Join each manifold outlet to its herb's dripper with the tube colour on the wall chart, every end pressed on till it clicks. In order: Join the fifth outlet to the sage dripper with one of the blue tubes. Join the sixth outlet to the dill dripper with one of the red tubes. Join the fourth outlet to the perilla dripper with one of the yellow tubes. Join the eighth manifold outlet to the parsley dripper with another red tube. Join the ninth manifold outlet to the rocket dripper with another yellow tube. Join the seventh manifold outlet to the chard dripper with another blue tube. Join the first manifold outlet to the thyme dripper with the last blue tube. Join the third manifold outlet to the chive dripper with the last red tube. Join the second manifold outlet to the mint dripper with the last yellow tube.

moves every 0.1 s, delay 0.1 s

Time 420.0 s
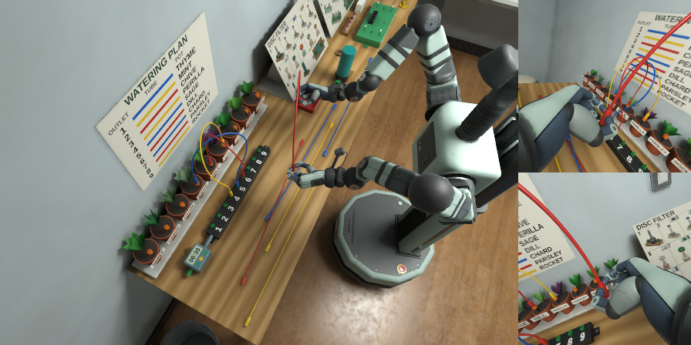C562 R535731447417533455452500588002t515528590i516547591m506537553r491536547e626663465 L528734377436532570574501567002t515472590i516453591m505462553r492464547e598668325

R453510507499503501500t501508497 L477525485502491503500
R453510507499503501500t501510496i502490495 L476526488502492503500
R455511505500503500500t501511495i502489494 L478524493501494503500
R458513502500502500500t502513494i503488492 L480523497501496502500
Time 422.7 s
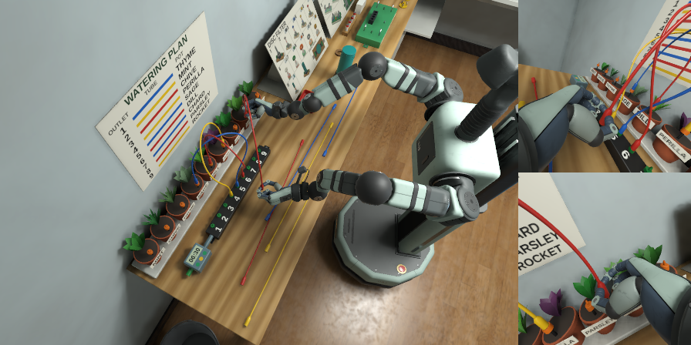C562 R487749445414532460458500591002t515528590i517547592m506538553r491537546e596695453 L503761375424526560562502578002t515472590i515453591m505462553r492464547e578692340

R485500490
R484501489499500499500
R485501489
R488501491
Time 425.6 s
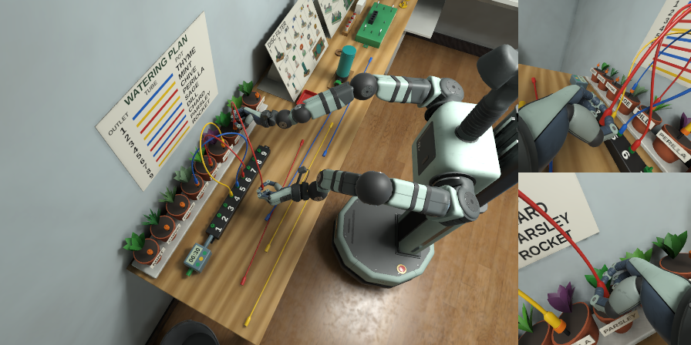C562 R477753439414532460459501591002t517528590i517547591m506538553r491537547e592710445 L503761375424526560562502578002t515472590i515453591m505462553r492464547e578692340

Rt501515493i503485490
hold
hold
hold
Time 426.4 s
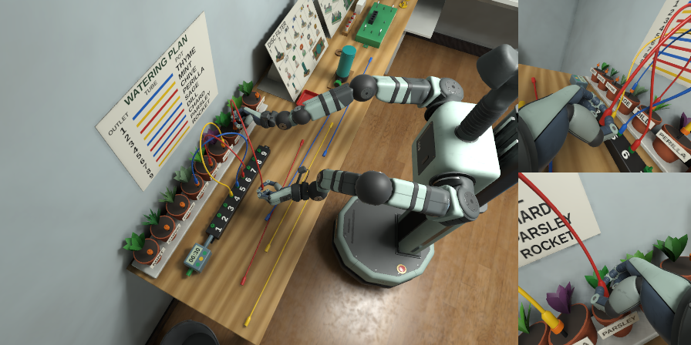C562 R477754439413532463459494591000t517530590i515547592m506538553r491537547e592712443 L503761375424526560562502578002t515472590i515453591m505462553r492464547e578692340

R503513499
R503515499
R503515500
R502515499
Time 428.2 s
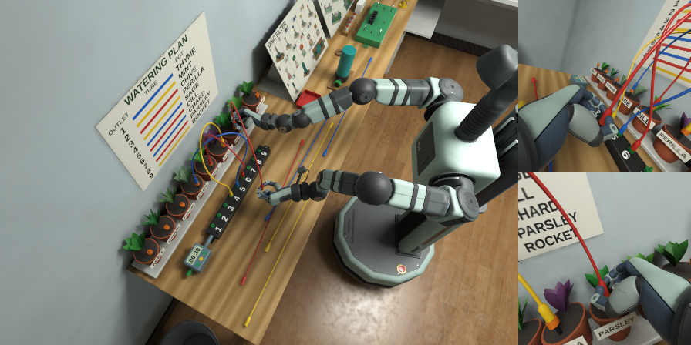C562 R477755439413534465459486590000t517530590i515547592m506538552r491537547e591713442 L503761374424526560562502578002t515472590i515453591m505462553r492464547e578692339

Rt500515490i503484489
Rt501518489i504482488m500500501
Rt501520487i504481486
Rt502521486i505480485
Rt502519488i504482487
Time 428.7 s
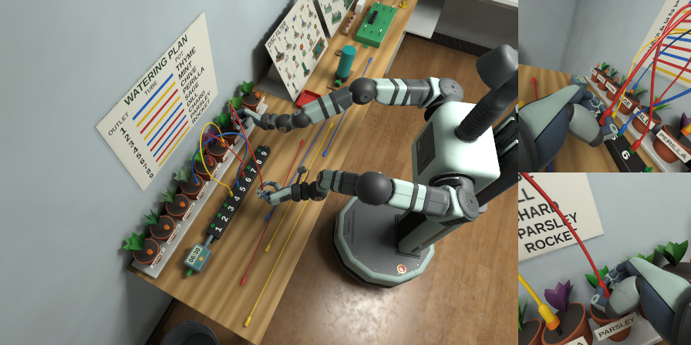C562 R477755439413534465459486590000t517530590i515547592m506538553r491537546e591713442 L503761374424526560562502578002t515472590i515453591m505462553r492464547e578692339

Rt501509495i502491495
R502499501t500499500i500499500
Ri499500500
R503499501i499501500
R506499502t500500499
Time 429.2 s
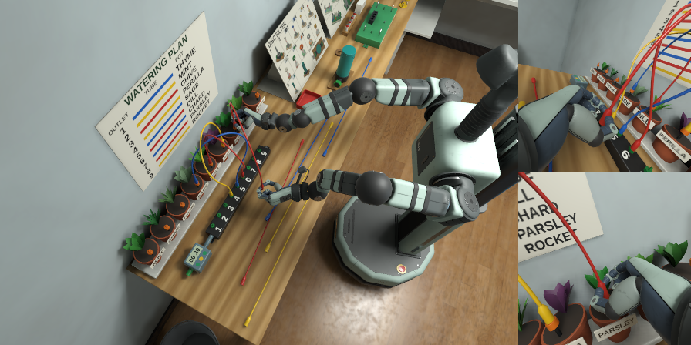C562 R477755439412533465459486590004t517527590i515548592m506538553r491537546e591713442 L503761375424526560562502578002t515472590i515453591m505462553r492464547e578692339

R511498504t500499499i500502499
R517496507t500495501i500506499m500499501r500499501 L503500505
R523495510t499495500i499507499m500499504r500498505e505476508 L504501510
R528492512t498497500i499505500m500500505r500498505 L506503517
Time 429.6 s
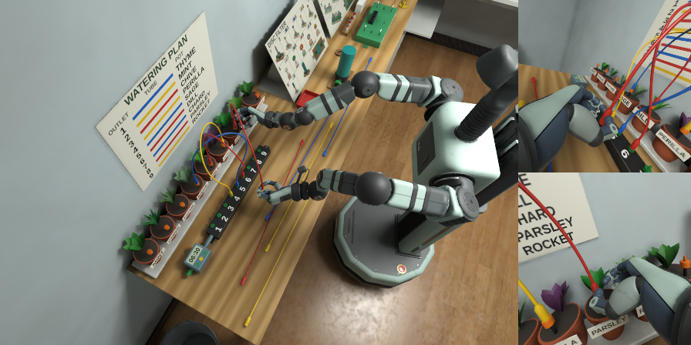C562 R482754441412534465459486590008t516524590i515553591m506538553r491536547e592708444 L504761376424526560562502578002t515472590i515453591m505462553r492464547e578692340

R530489512m500500505r500498505 L507505524
R533485513m500500505r500499505 L509506532e494519518
R536482514 L511507539501500500500
R538480515m500499503 L512508542
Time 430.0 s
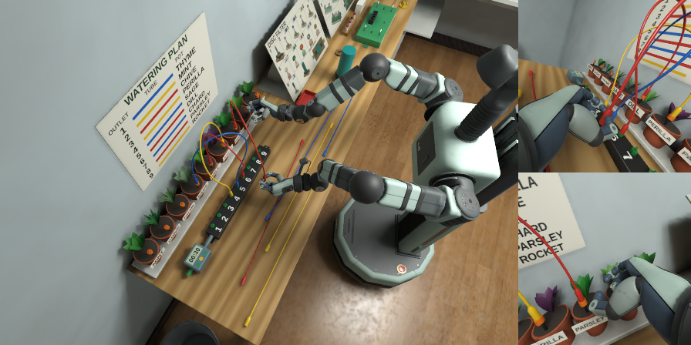C562 R494749446413534465459486590011t515523590i514556591m506537560r491533554e597694449 L506764386424526560562502578002t515472590i515453591m505462553r492464547e576698343

R538480515 L512509541
R534482513 L505510533
R529485511 L496510524
R522488508 L490509514
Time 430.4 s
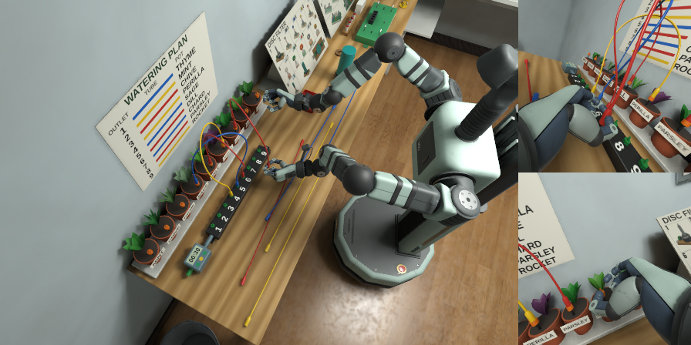C562 R509741452413533465459486590011t515523590i514556592m506536562r491534555e605680456 L509768402424525560562502578002t515472590i515453591m505462553r492464547e574708354

R516491505 L490508508
R509495502 L493505503
R504498500
L500500499500500499500
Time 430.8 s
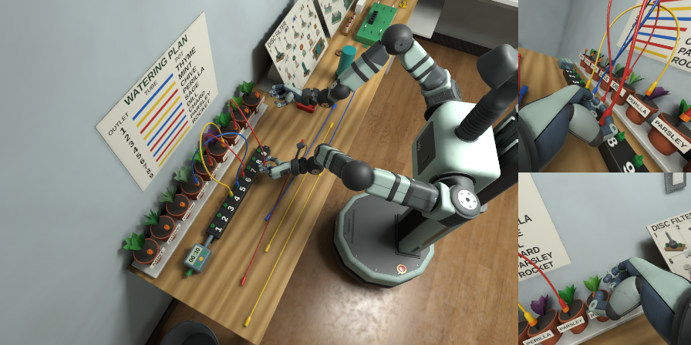C562 R514739454413534465459486590011t515523590i514556592m506536562r491534555e610675459 L505771405424525560562502578002t515472590i515453591m505462553r492464547e575711359

L501499499
hold
hold
hold
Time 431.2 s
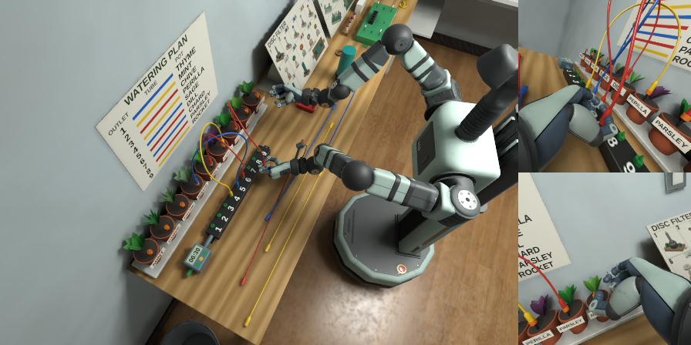C562 R514739454413534465459486590011t515523590i514556592m506536562r491534555e610675459 L505771405424526560562501578002t515472590i515453591m505462553r492464547e575711359

hold
R501499499
hold
hold
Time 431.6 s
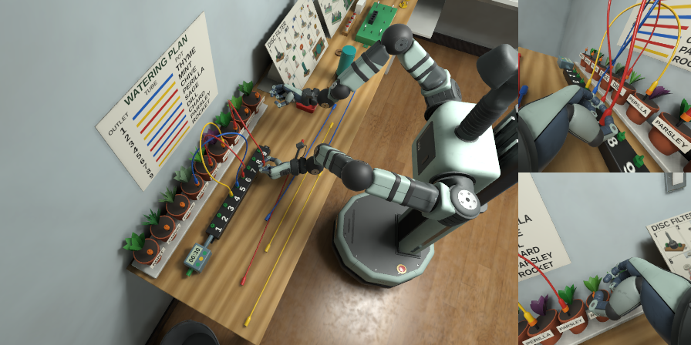C562 R514739454413534465459486590011t515523590i514556592m506536562r491534555e610675459 L505771405424526560562501578002t515472590i515453591m505462553r492464547e575711359

hold
L498500503
L495501507
L491502512
L488502515499500499500
L486502517
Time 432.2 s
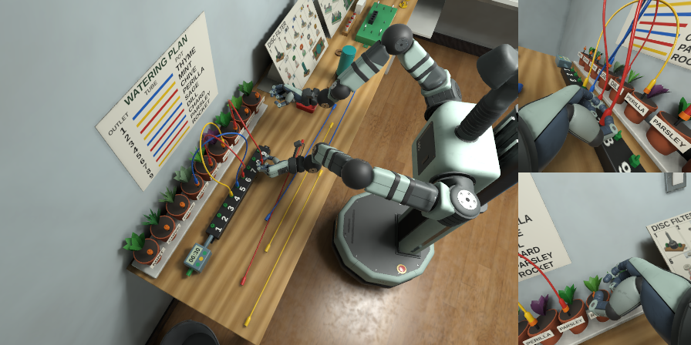C562 R514738454413534465459486590011t515523590i514556592m506536562r491534555e610675459 L502772408424526560562501578002t515472590i515453591m505462553r492464547e575712361

L487501517499500499500
R501499499 L490502513
L493501508499500499500
L497500504
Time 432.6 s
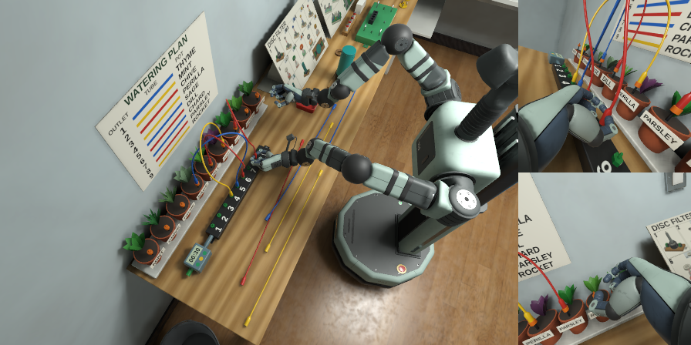C562 R514739454413534465459486590011t515523590i514556592m506536562r491534555e610675459 L496773415425528559562501578002t515472590i515453591m505462553r492464547e577716367

hold
hold
hold
hold
L501502499
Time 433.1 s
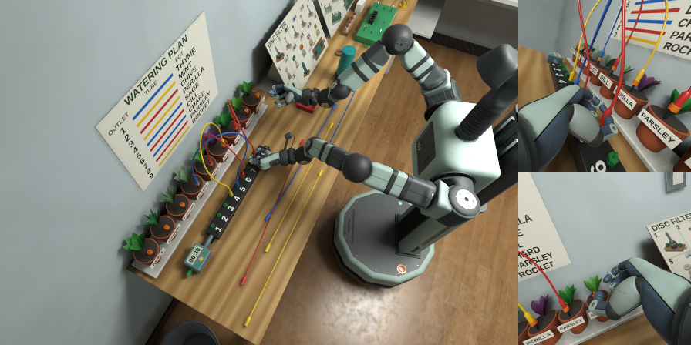C562 R514738454413534465459486590011t515523590i514556592m506536562r491534555e610675459 L495773416425529559562501578002t515472590i515453591m505462553r492464547e577717368

L501504498
L501505499
L501504499
L502504500500500501500
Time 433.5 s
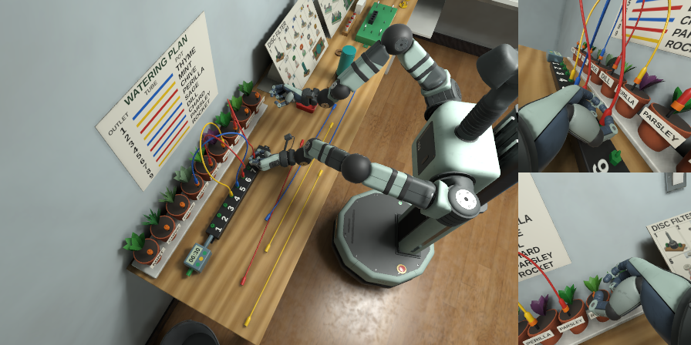C562 R514738454413534465459486590011t515523590i514556592m506536562r491534555e610675459 L495775416425529559562501578002t515472590i515453591m505462553r492464547e577718368

L502504499499500502500
L502504499499500502500
L502504499499500502500t501492497i502509495
L501504499t501490496i502511494
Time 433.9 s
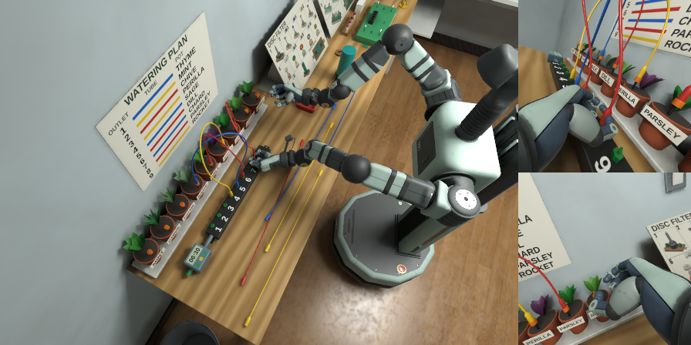C562 R514738454413534465459486590011t515523590i514556592m506536562r491534555e610675459 L495776416424527559562504578002t515472590i516453591m505462553r492464547e578720369

Lt501488495i502512493
L501502499t501487494i502513491
Lt501485493i502514490
Lt501485492i503515489
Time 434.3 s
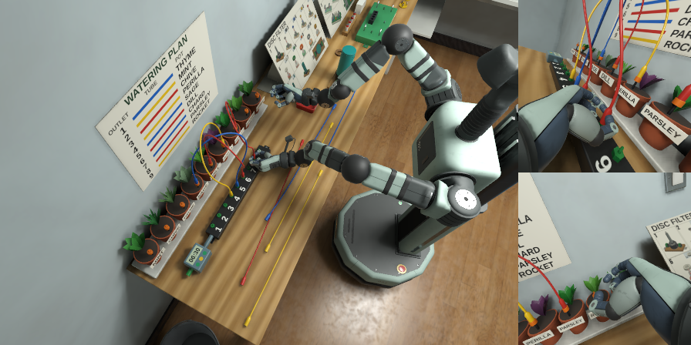C562 R514738454413534465459486590011t515523590i514556592m506536562r491534555e610675459 L495776416424527559562504578001t516471590i515453591m505462553r492464547e578720370

hold
hold
L502504500496500501500
L502506500493500503500t501481489i504519485
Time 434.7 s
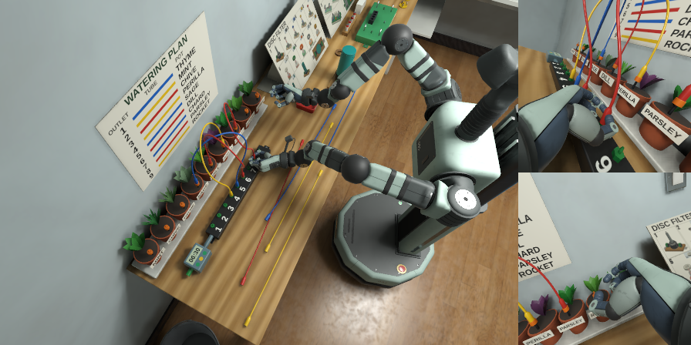C562 R514738454413534465459486590011t515523590i514556592m506536562r491534555e610675459 L495777416424527559562505578001t516471590i516453591m505462553r492464547e578720370

L503508501492500503500t502480488i505520484
L503510501494500502500
L502512500t501480488
L503514499
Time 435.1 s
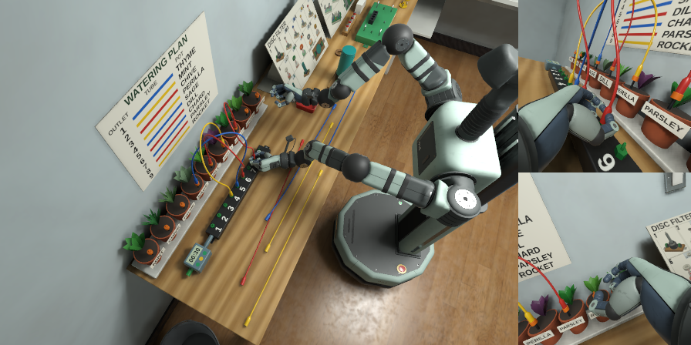C562 R514738454413534465459486590011t515523590i514556592m506536562r491534555e610675459 L495778416422528556561515577000t518470590i516453591m505462553r492464547e579723372

L503515500499501499500
L502513500
Lt500480487i505520485
L503513500500500498500
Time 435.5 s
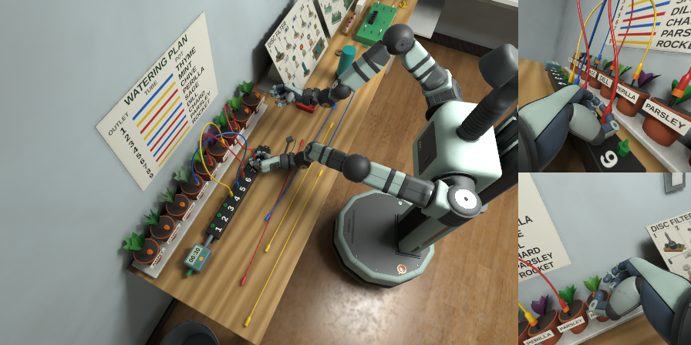C562 R515738454413533465459486590011t515523590i514556592m506536562r491534555e610675459 L495779416422528556562517577000t518470590i516453591m505462553r492464547e579725373

hold
hold
hold
L502509500
L502506499
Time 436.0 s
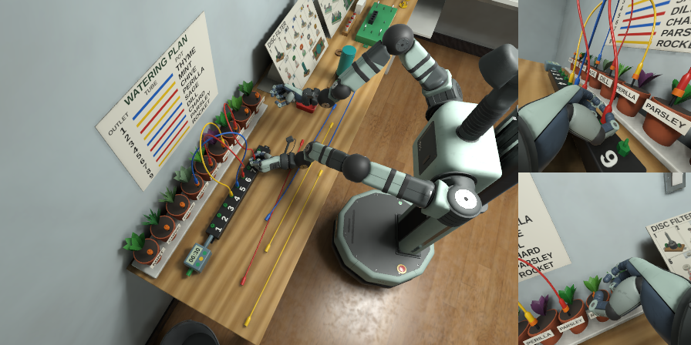C562 R515738454413533465459486590011t515523590i514556592m506536562r491534555e610675459 L495779416422528556561517577000t519470589i516453591m505462553r492464547e579725373

L501503499
L501500499
L501498499
L501497499
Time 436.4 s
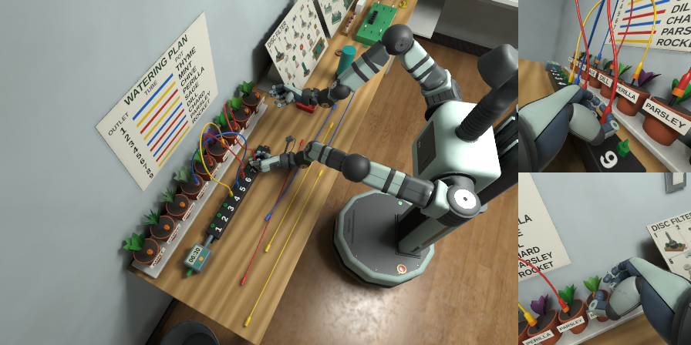C562 R514739454413534465459486590011t515523590i514556592m506536562r491534555e610675459 L495779416423530556562516577000t518470590i515453591m505462553r492464547e579724372

hold
Lt500484490i504517488m500500499r500499499
Lt499488493i503513492
Lt499491495i502510494
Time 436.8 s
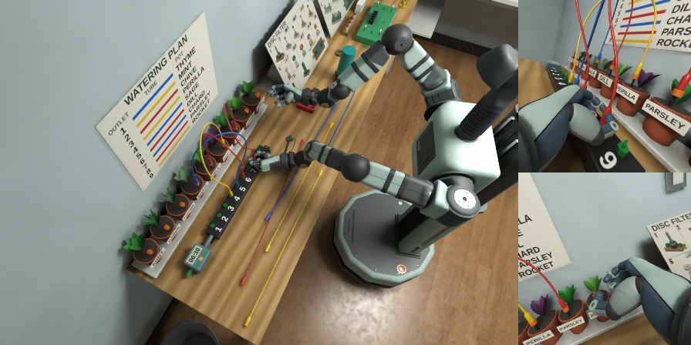C562 R514738454413534465459486590011t515523590i514556592m506536562r491534555e610675459 L495778416423530556562516577000t517470590i515453591m505462552r492463547e579723372

Lt499493497i501508496
R503500500502500499500 Lt500497499i500503499
R505500501503499498500 L501500499t501499500i499500500
R507500502504498496500 Lt501500500i500499500
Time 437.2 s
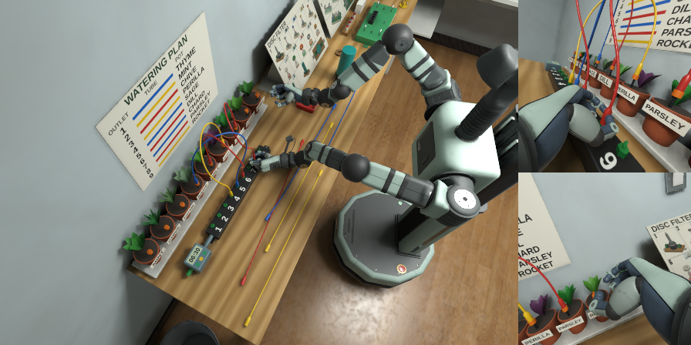C562 R515739454413535465458485590011t515523590i514556592m506536562r491534555e611674459 L495778416423529556562516577002t517472590i515452592m505462552r492463546e579723372

R509500504506497495500 L502500498
R511500505508496493500 L507498495t500500499i500499499
R512500505509495492500 L512497490t500502499i500498499
R514500505510494491500 L518495484499501499500t499506500i499493499m500501503r500501503
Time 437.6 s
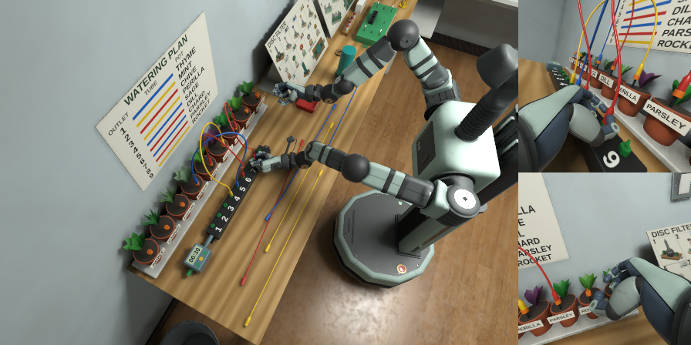C562 R518739456418545465453481586011t515523590i514556592m506536562r491534555e614671459 L497778415423529556562516577003t517473590i515451592m505462552r492463546e579722371

R515500505510494490500 L521493481498501499500t498505500m500502506r500503505e496483487
R515500506510494490500 L518491478494503497500t498502500m500502506r500502505
R515500507511494491500 L513491476489505495500t498500500m500500505r500501505
R515501507511494491500 L510490474486506494500m500499505r500500504
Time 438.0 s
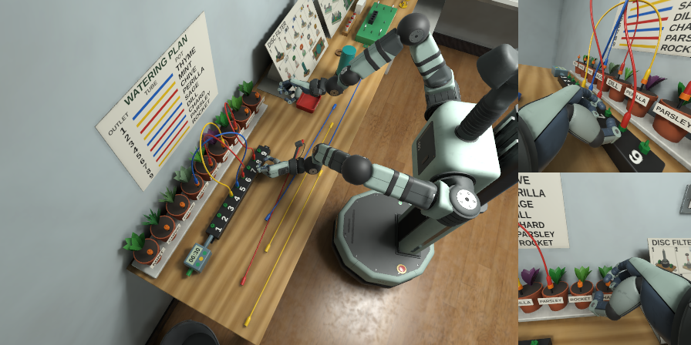C562 R524740459428561466443476578011t515523590i514556592m506536562r491534555e620666459 L504775407426536557565518574010t516477590i514444591m505465558r492466551e577715365

R514501505511494491500 L511490474485507493500
R514501506510495490500 L511489474484508493500
R515500506510495490500 L510490476484508493500
R515500506511494490500e508494494 L510491478484507492500
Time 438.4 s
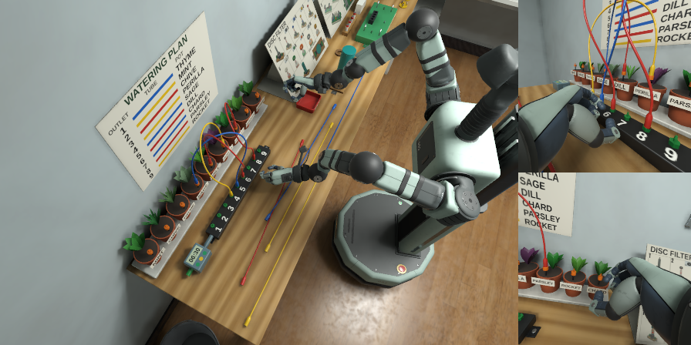C562 R530741462440575471433473570011t515523590i514556592m506536562r491534555e624662459 L508772396436555554574527561011t515477590i514444591m505463562r492466555e578699358

R515501506511494491500 L510492481484507492500r500501501
R514501506510494491500 L509492483484507493500
R514501506510495490500 L509493485484507493500
R514501506511494490500 L509494487484508492500
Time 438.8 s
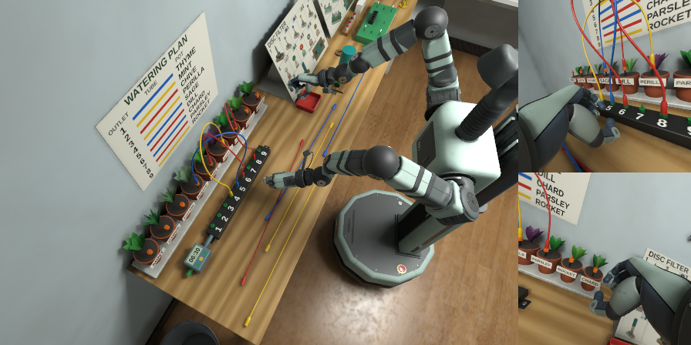C562 R536742465453586479424473559011t515523590i514556592m506536562r491534555e629659457 L512770388448572545583531547011t515477590i514444591m505463562r492467556e583686355

R514502506511494491500 L508494488484508492500
R514502505511494491500 L508494488484507493500
R514502506511495490500 L509494488484507493500
R514501506510495490500 L509494488484507493500
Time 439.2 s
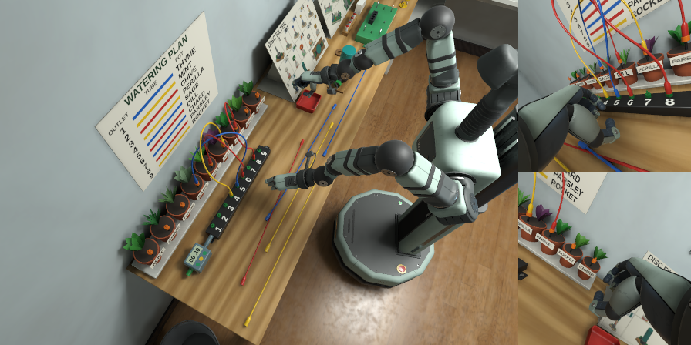C562 R542744468467594490416475548011t515523590i514556592m506536562r491534555e632657455 L516768383461586531590530530011t515477590i514444591m505463562r492467556e588677353

R515501506510495491500 L508494487484507493500
R515501505511494491500 L509495488484508493500
R514501506511494491500 L509495488484508492500
R514502506510494490500 L509495488484507492500
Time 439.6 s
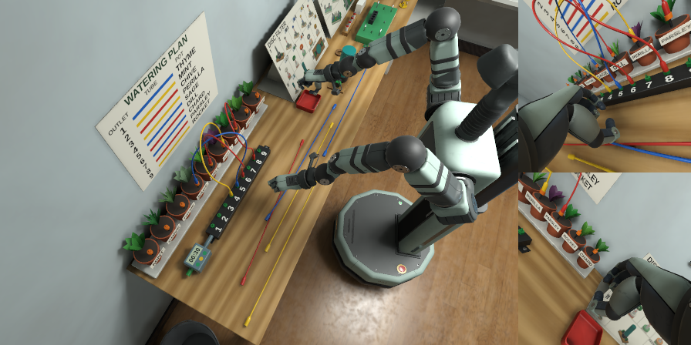C562 R549744471480598503409481538011t515523590i514556592m506536562r491534555e634656451 L520766377473595514596526513011t515477590i514444591m505463562r492467556e593672353

R514503505510495490500 L508494489484507493500
R515502505511495491500 L508495489484507493500
R515502506511494491500 L509495488484507493500
R514502506510494491500 L509496488484507493500
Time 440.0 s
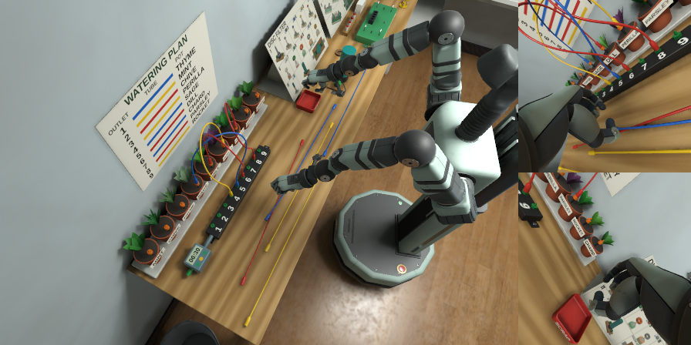C562 R555746474493598517405488528011t515523590i514556592m506536562r491534555e635655446 L523764372484598494599516498011t515477590i514444591m505463562r492467556e598668354

R513502505509495491500 L509496489484507493500
R511502504508496492500 L508496490486507494500
R510502503507497494500 L507496491488506495500
R508501502506497496500 L505497493491504496500
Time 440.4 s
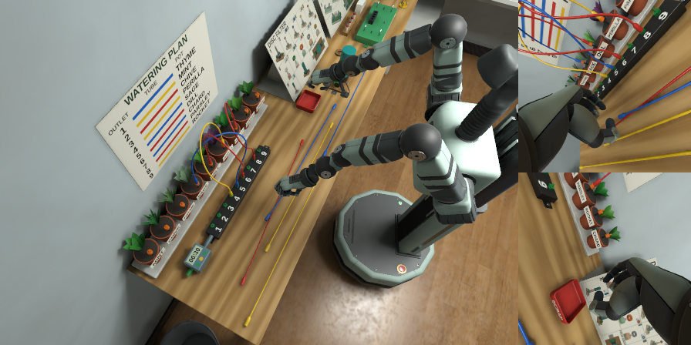C562 R560747477503596529402497520011t515523590i514556592m506536562r491534555e635655442 L527763366491596474599505485011t515477590i514444591m505463562r492467556e601666357

R506500502504498497500 L504498495494502497500
R503500501502499498500 L503499497497501498500
hold
hold
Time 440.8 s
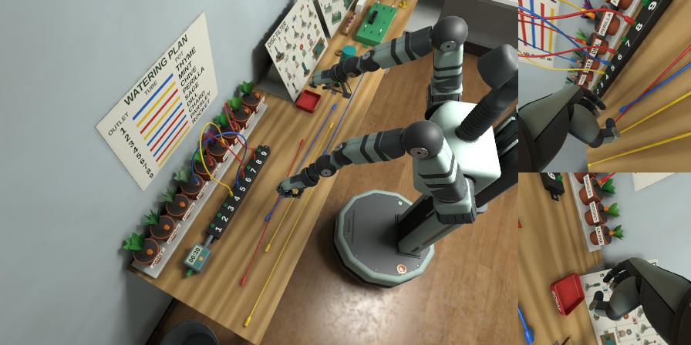C562 R562747478506594534402500518011t515523590i514556592m506536562r491534555e635655440 L528762365494594467598500482011t515477590i514444591m505463562r492467556e602666359

hold
B499503498
B495510493
B489522485
B483533477
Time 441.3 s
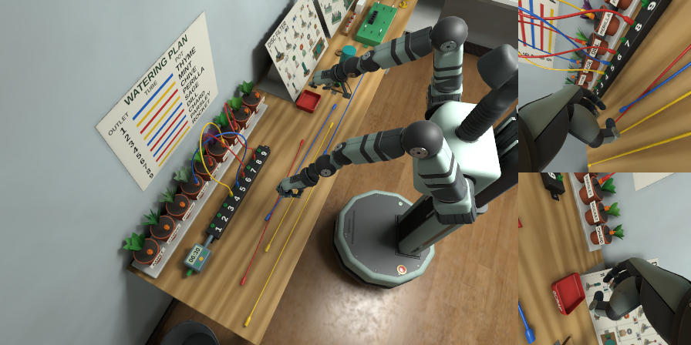C562 R562747478507594534402500519011t515523590i514556592m506536562r491534555e636655439 L528762365494594467598500482011t515477590i514444591m505463562r492467556e603666358

B478544469
B474551464
B472557460
B471559459
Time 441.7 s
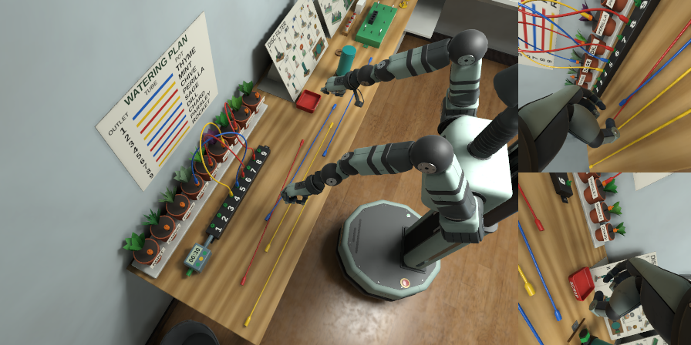C562 R576747467509594533404500527011t515523590i514556592m506536562r491534555e645655423 L532762358491594468596500474011t515477590i514444591m505463562r492467556e606665345

B472558459
B473556461
B475551464
B478544469
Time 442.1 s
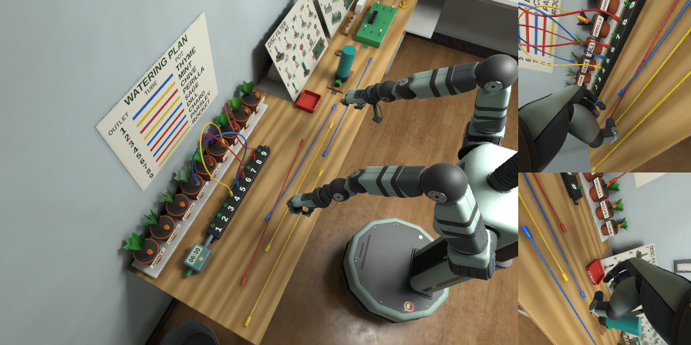C562 R592747452513594532407500538011t515523590i514556592m506536562r491534555e656655400 L536762348487594469593500462011t515477590i514444591m505463562r492467556e607666328

B483535475
B488524483
B494511492
hold
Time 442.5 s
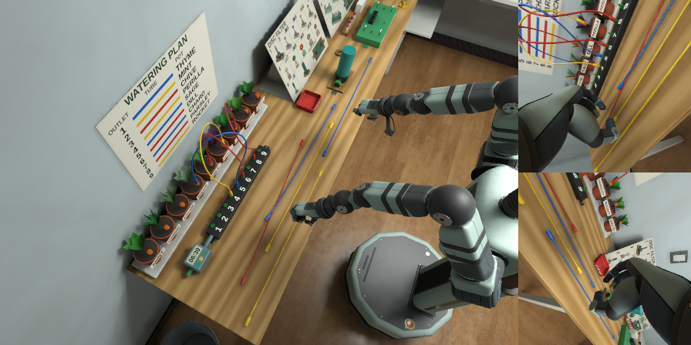C562 R601747441516594531411500545011t515523590i514556592m506536562r491534555e661655385 L538762341485594470590500455011t515477590i514444591m505463562r492467556e607666316

hold
hold
hold
hold
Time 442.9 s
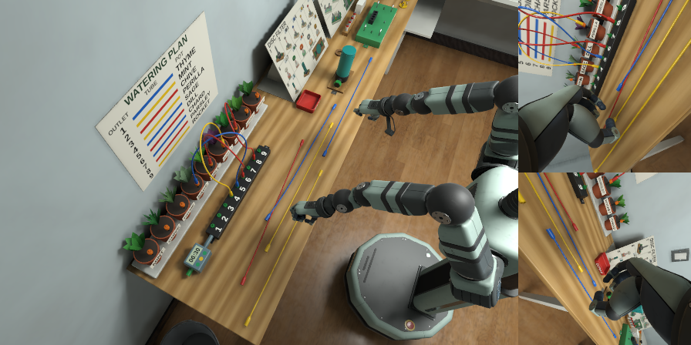C562 R602747442516594530411500545011t515523590i514556592m506536562r491534555e662655384 L538762343485594470589500455011t515477590i514444591m505463562r492467556e607666316

hold
hold
hold
hold
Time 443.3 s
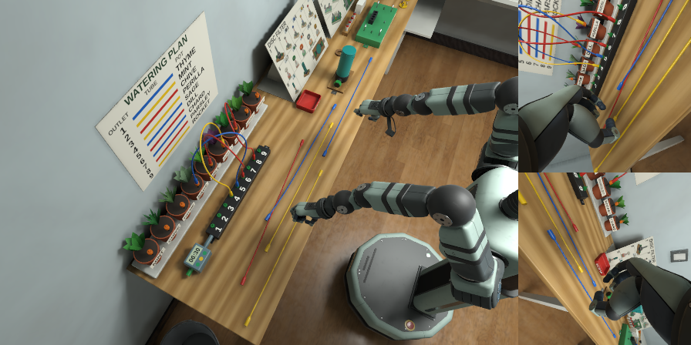C562 R602747441516594531411500545011t515523590i514556592m506536562r491534555e662655384 L538762342485594470589500455011t515477590i514444591m505463562r492467556e608666316

hold
R498504502 L497502497
R494510507 L491505494
R488519513 L485510491
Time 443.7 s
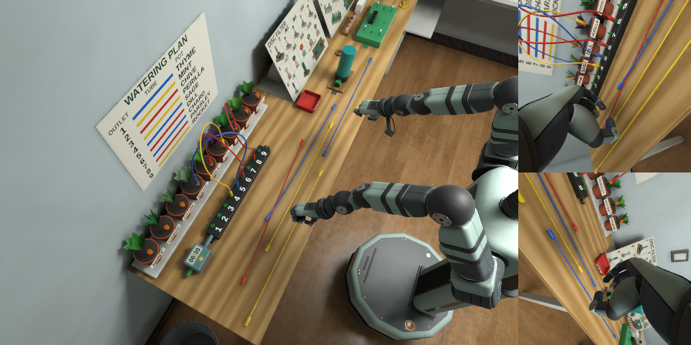C562 R601748442515594531411500545011t515523590i514556592m506536562r491534555e661655385 L537763341485594470589500455011t515477590i514444591m505463562r492467556e607666316

R484525517 L480513489
R480531520 L474516485
R478534523 L470518483
R477536525 L468520481
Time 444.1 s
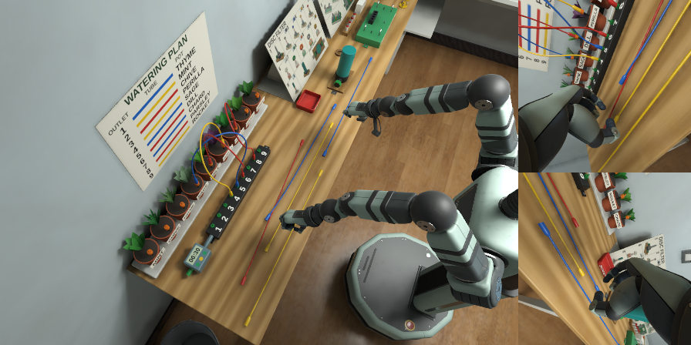C562 R594760450516594531411500545011t515523590i514556592m506536562r491534555e651662393 L527769336485594470589500455011t515477590i514444591m505463562r492467556e600670314

R477536525 L469519481500501501500
R479532522500500501500 L473517483
R482527518 L478514486
R487520514 L484510490
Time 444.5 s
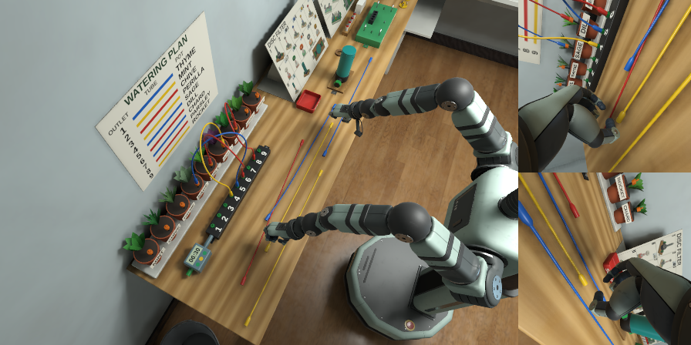C562 R584774460516594530411500545011t515523590i514556592m506536562r491534555e640675403 L515777329485594470589500454011t515477590i514444591m505463562r492467556e590679311

R492514509 L489506493
R497506505 L495503496
R500501501
hold
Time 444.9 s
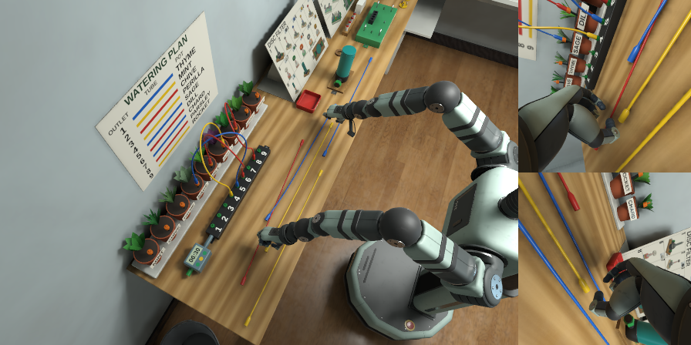C562 R581779463516594531411500545011t515523590i514556592m506536562r491534555e636682407 L510780327485594470589500454011t515477590i514444591m505463562r492467556e586683309

hold
L501499500
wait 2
L501499501
hold
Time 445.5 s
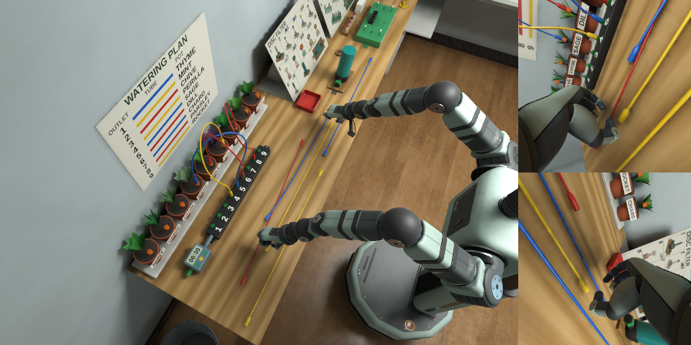C562 R581779463515594531411500545011t515523590i514556592m506536562r491534555e636682407 L510780327484594470589500454011t515477590i514444591m505463562r492467556e586683309

hold
hold
R500505499500501500500 L500504499499500500500
R499510499 L500510499
R498515498500501500500 L500514499500501500500
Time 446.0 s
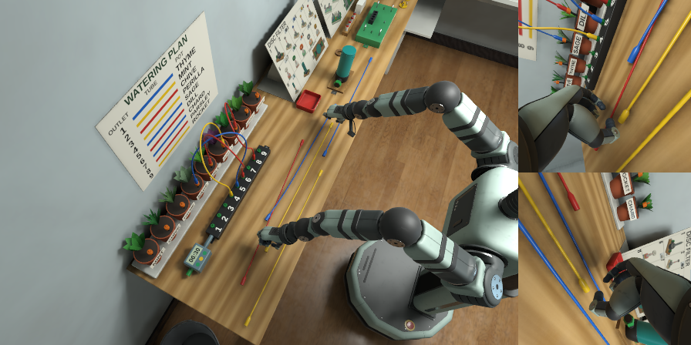C562 R581780463516594531411500546011t515523590i514556592m506536562r491534555e635683407 L510780327484594470589500454011t515477590i514444591m505463562r492467556e586684310

R498516499 L499515498
R500514499500501500500 L500513498
R501511499 L501510499
R501509499 L501508500
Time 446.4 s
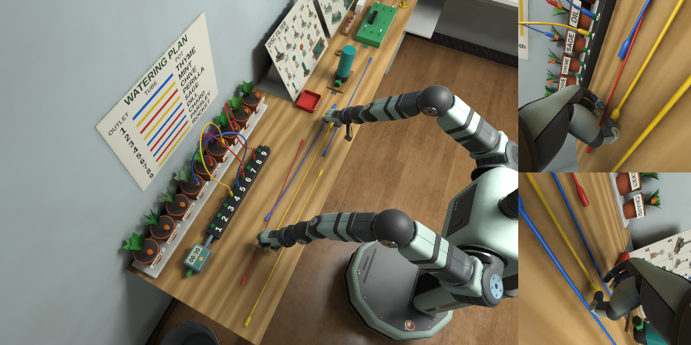C562 R580787463516594530412500547011t515523590i514556592m506536562r491534555e633688408 L510786327484594470589500453011t515477590i514444591m505463562r492467556e583688310

R501508500t500501500i500498500 L501508500t500499500i500501500
R500506500t500504500i501495500 L501506499t500496500i501504500
hold
R502502499t500504500i501495500 L501500500t500496500i500504500
